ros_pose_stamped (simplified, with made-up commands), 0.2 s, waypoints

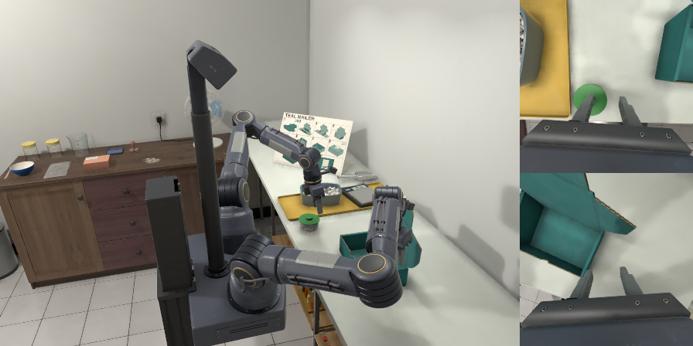R 493 -174 173, 21 7 -98, 44 -90 3, 50. L 417 258 119, 16 -1 -99, -7 -100 0, 46. Base. Camera -96 -1046 935, 19 88 -43, 97 -23 -4
right_pose: {position: {x: 0.4933, y: -0.1741, z: 0.1731}, orientation: {x: -0.967, y: -0.227, z: -0.111, w: 0.008}}
right_gripper: {position: 0.0496}
left_pose: {position: {x: 0.4172, y: 0.2576, z: 0.1192}, orientation: {x: 0.996, y: -0.035, z: 0.083, w: 0.003}}
left_gripper: {position: 0.0465}
base: {forward: 0.0000, left: 0.0000, turn_left: 0.000}

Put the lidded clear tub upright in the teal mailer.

right_pose: {position: {x: 0.4943, y: -0.1817, z: 0.1875}, orientation: {x: -0.950, y: -0.293, z: -0.105, w: -0.006}}
left_pose: {position: {x: 0.3947, y: 0.2928, z: 0.1187}, orientation: {x: 0.998, y: -0.035, z: 0.056, w: 0.004}}
base: {forward: 0.0000, left: 0.0001, turn_left: 0.000}
